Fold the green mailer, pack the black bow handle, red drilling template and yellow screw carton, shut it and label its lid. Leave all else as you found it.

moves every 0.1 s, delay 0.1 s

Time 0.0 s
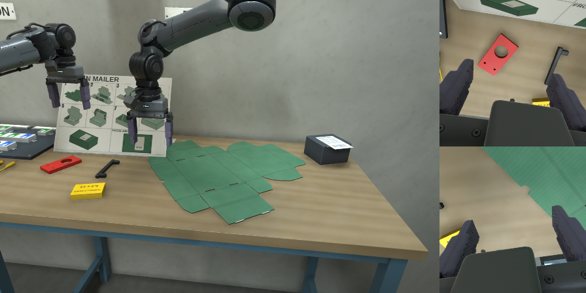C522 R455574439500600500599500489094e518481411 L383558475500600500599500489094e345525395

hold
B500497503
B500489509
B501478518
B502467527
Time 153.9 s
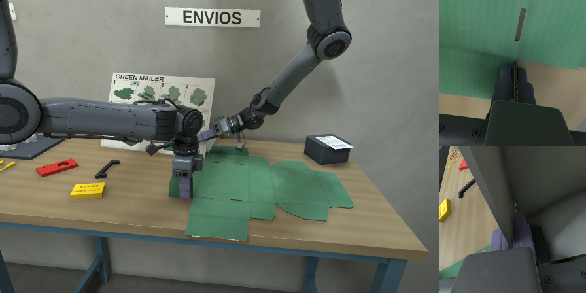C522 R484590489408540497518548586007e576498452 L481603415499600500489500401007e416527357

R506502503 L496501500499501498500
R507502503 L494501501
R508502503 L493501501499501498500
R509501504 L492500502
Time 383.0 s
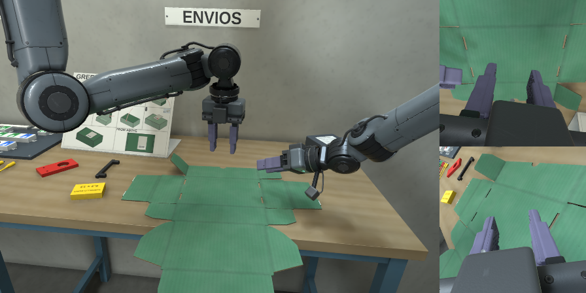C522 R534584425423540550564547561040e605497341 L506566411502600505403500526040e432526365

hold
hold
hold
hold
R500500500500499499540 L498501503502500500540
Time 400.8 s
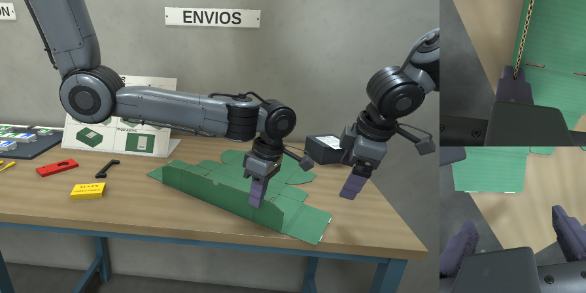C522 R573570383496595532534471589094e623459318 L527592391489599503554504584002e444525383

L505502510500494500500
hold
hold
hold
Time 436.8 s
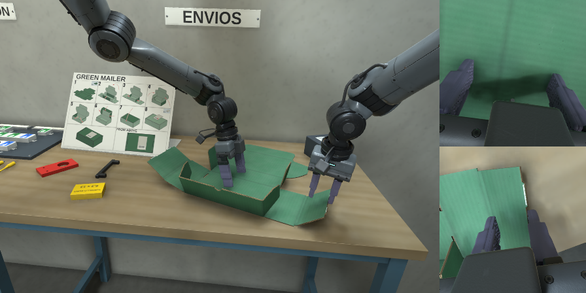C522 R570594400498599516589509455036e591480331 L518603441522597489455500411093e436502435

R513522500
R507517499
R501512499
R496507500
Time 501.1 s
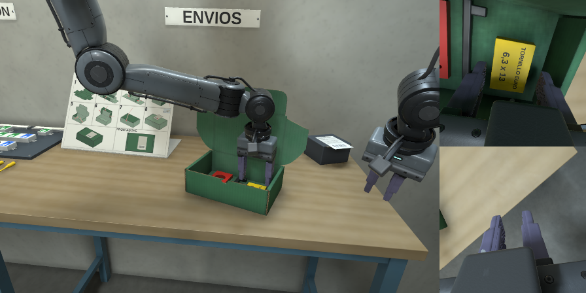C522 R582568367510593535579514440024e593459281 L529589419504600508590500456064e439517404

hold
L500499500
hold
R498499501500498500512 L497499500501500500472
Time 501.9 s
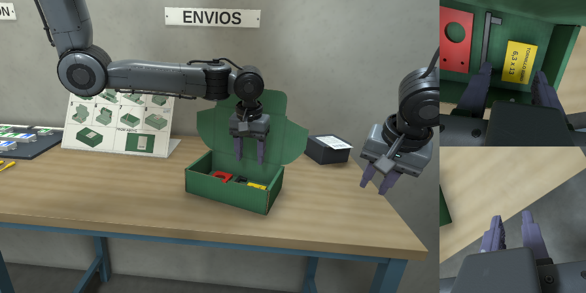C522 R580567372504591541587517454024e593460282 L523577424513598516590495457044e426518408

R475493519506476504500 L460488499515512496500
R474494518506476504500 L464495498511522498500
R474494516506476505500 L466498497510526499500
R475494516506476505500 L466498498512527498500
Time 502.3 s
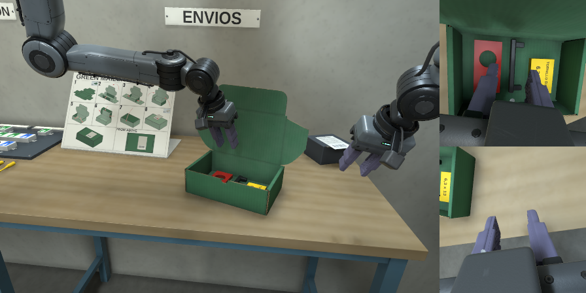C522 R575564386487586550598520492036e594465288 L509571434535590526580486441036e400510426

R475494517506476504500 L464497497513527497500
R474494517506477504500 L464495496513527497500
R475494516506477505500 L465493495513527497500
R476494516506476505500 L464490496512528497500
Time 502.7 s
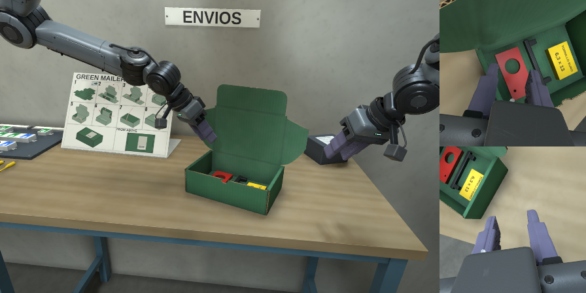C522 R570561399468580551594518530036e595470297 L495570442557580518547487412036e380493438

R477495517506476504500 L464488497510528497500
R477495518506476504500 L464487500508528498500
R480497519506476504500 L467486507506529499500
R483499521506476504500 L470486516504530499500
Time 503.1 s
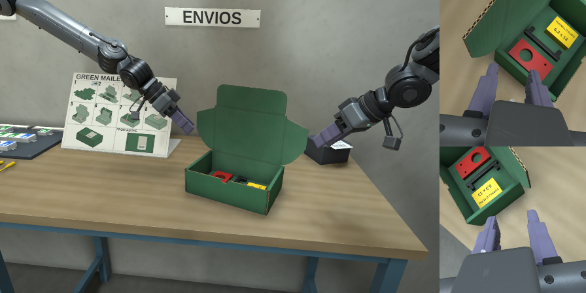C522 R566559411449574545576513564036e596475313 L481565451570571499504494400036e368475445

R486500523506476504500 L483487528501530499500
R488501523506478504500 L495489534500527499500
R494500515504486502500 L503492524500517499500
L503497508499506500500
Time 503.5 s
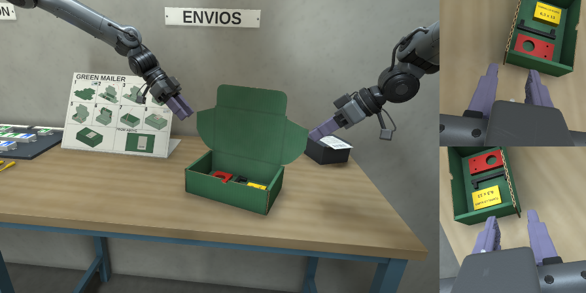C522 R567559423435569532548504588036e594475337 L480559465566569470461498408036e377473454

hold
hold
L500500501
hold
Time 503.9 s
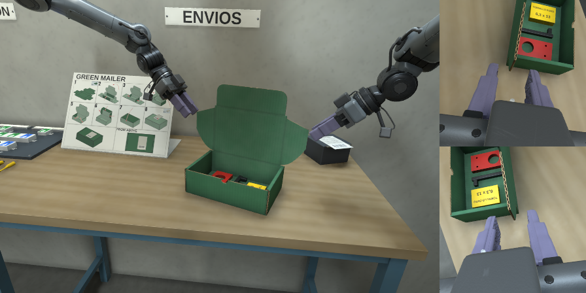C522 R567559424435569530544503590036e593474340 L482559466563569466456497410036e381474456

R498504499 L504504500501500500500
R494509497501501500500 L512509502502501500500
R490514495502501501500 L518514502
R487516495 L520516502
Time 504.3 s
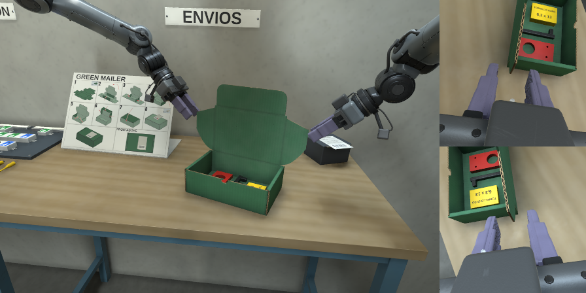C522 R566561425435570531545502590036e593475340 L484560465564569467455498411036e382475456

R487512497 L514513502
R494506499
hold
L500500500
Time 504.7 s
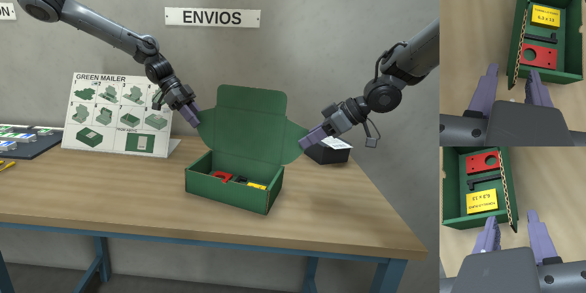C522 R561566426435569532545501589036e591478341 L489566462564569466455498411036e387480456

hold
R500500500500500499464 L500500500500500500464
hold
R500499500500500500500
hold
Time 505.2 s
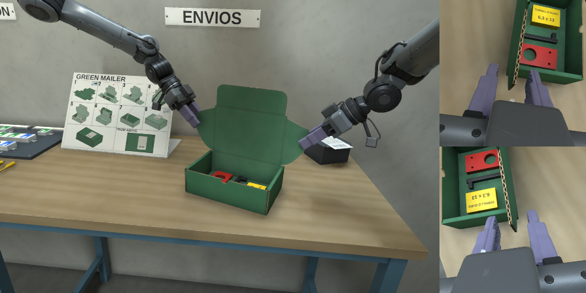C522 R561566426436570531545501589036e591478341 L489566462564569467455498411035e387480456

R500500500
hold
hold
hold
hold
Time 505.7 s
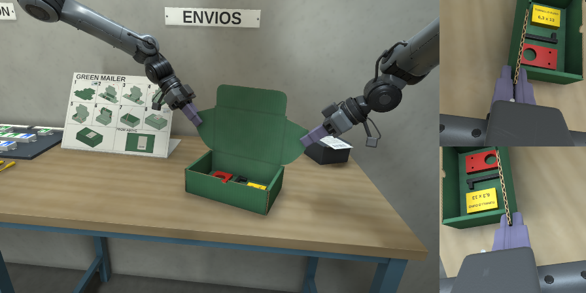C522 R561565426435570531545501589002e591478341 L489566462564569467455498411006e387480456

hold
R499501497501507500500e513502489 L501501497501493500500e494497491
R500501491501519500500 L502501491501481501500
R500502484502527500500 L506501485501473500500
R499502483502530501500 L508501484502470500500
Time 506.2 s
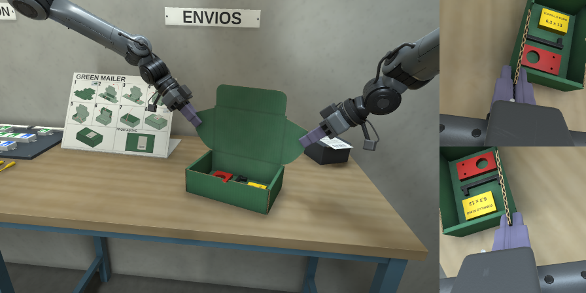C522 R560565424443570544561499579002e592480332 L488566460569570480473500404006e381479453

R497502485501530501500 L509501487503470500500
R495502486501529502500 L511501489503470500500
R494502486501529502500 L513501490503470499500
R492502487501529502500 L514501490503470499500
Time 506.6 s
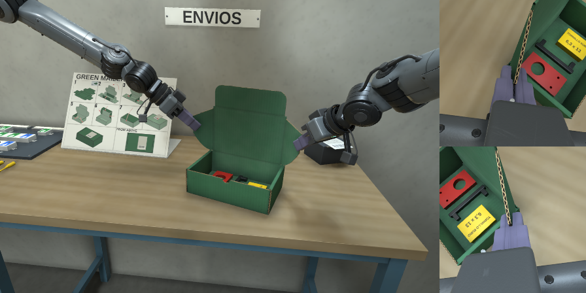C522 R555566420470568567590496544002e588485308 L488566454572568515518503402006e371481442

R490502488502529502500e494518474 L514501492503470499500
R489502489502529503500 L514501494503470498500
R489502490502529503500 L514501495503470498500e549544478
R488502490503529504500 L514502495504470498500
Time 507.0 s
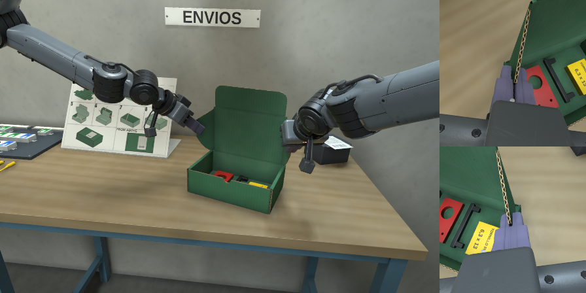C522 R550566418503565576600496499002e579493299 L490566448560565547560502420006e373496426

R487503490505529504500 L515503495505471498500
R487504491506528505500 L515504495506470498500
R490507490509523506500 L512507494510476499500
R496510489514513505500 L509510491516486501500e547512484
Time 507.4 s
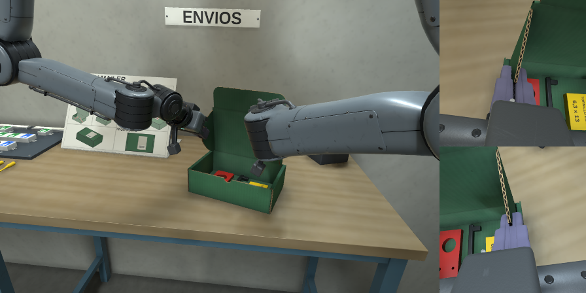C522 R543568418536557574590500456002e557509301 L494568443538558572589499454006e392513402

R499513488519505504500e480510488 L504512488520494503500e535505478
R502514488522500503500 L503515488521500504500e529502480
R502515489522499502500 L503515489521502505500e529502487
R501515492521499502500 L502516491521502505500e536502493
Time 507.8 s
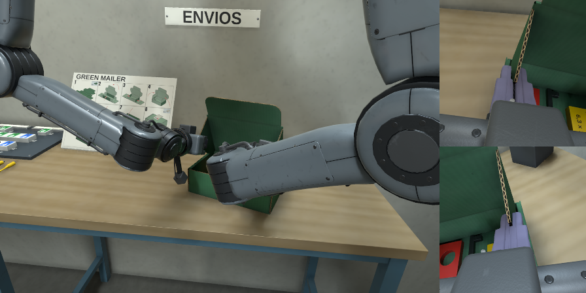C522 R540574413546530584587503451002e545514303 L492573438539530587592497460006e401517386

R501511494515499501500 L502513493515502504500e532501496
R500505497507499499500 L502506495506501502500
hold
hold
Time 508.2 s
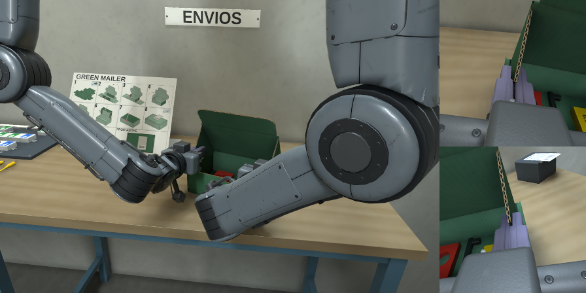C522 R539578411546512588588502453002e536517307 L491577436542512590591498458006e409517378

R501492500502499499540
R504484495503497498540
R513476479504494498540
R521471464503491498540 L501502501
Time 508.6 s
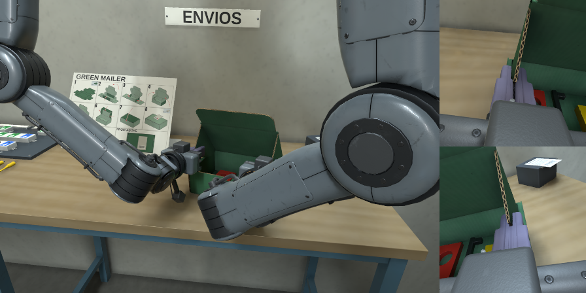C522 R539573409545510589589499455008e538517305 L491577436542512590591498458006e409517377

R529473471500483492531e569467486
R531473488499475486500e580451494 L501501500500500500500
R530470501498470483500e580438514
R524468507497467482500
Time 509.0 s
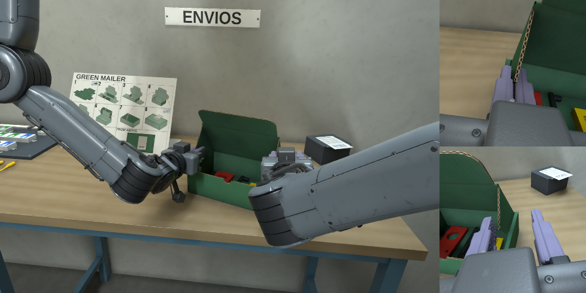C522 R543561394518516597598485484046e558502285 L491577436542512590591498458006e409517377

R513468513496467482500
R500468517495468482500
R490470520495469482500
R484474521495469482500
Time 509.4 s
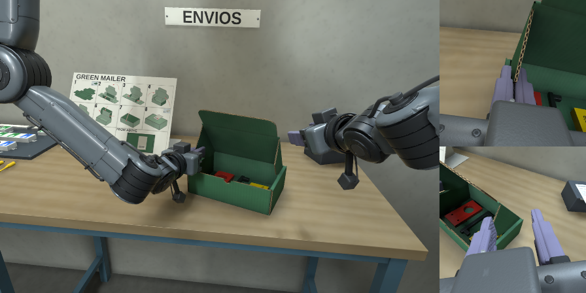C522 R549546398477536590589470535046e586474281 L491577436542512590591498458006e409517377

R481478521495471482500
R479480520495473483500
R471485516496478484500
R460491511497484486500
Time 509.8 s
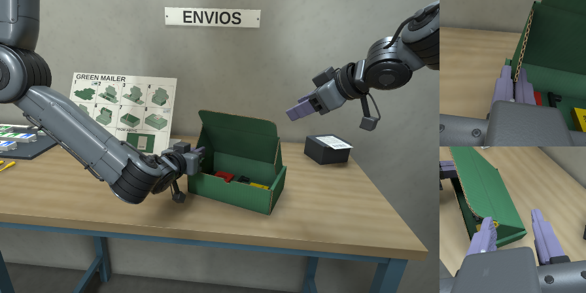C522 R547537410452559565560469573046e595467294 L491577436542512590591498458006e409517377

R450500502497489489500
R446509495498493490500e460521544
R444513490498496491500e456520540
R446513490498498492500
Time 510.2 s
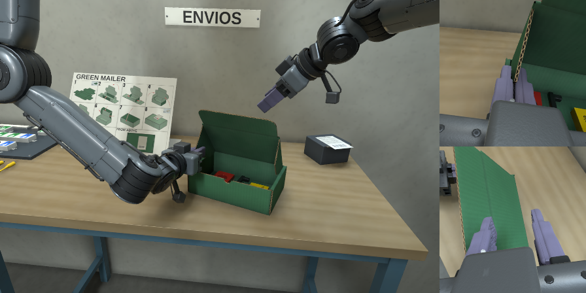C522 R529539424450572549545473585046e596476320 L491577436542512590591498458006e409517377

R464508493499499494500
R488503498
hold
hold
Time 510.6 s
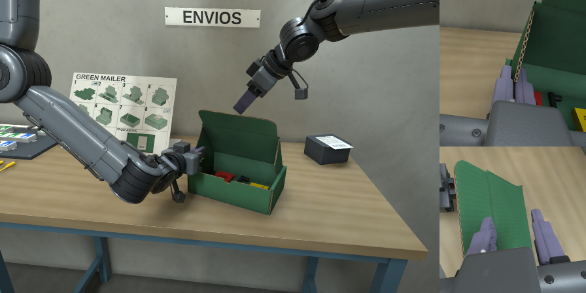C522 R518542429453577544542476587046e590481336 L491577436542512590591498458006e409517377

R501500497
R503502494500501500500
R504507490
R503511486
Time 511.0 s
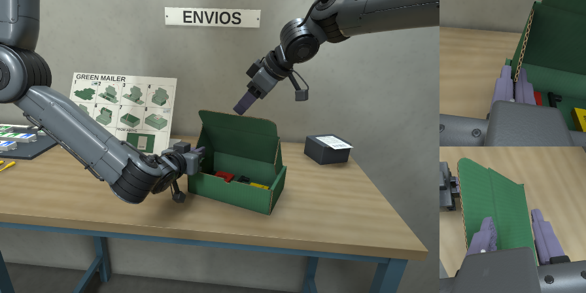C522 R517542427454577545543476587046e590481334 L491577436542512590591498458006e409517377

R503512485
R502512486
R502514487
R502515489
